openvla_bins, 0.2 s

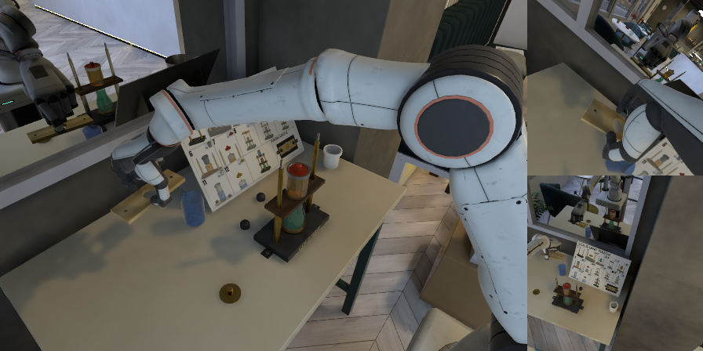R -273 49 773, -3 77 64, -83 -37 41, 31, tips 23 31 158, 23 102 157, 9 63 90, -14 61 80, -31 59 73. Base. Camera 689, 2 -77 -64

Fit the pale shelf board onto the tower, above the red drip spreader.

159 109 119 128 131 132 30 128 128 128 128 128 128 128 128 128 128 128 128 128 128 128 128 128 128
